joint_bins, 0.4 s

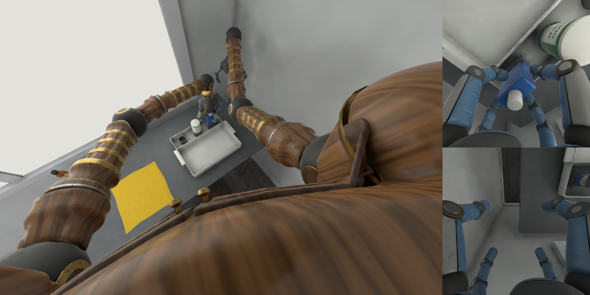R joints -1 48 23 60 -18 -104 -79, 836 -373 206, 0 0 -100, 50 86 0, 134, tips 0 -77 179, 77 0 179, 0 77 179, -77 0 179. L joints -4 63 -88 58 67 -78 -12, 685 -172 108, -2 -1 -100, -24 97 0, 82, tips 0 49 178, 33 -1 177, 0 -53 178, -33 -1 178. Torso joints 521. Base. Camera 96 -24 942, 38 -15 -91, -36 -93 0

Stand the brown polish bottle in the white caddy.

128 128 128 128 128 128 128 176 128 128 128 128 128 128 128 128 128 128 128 128 130 130 129 134 128 124 130 129 128 130 129 137 129 129 128 125 129 120 128 129 128 128 128 128
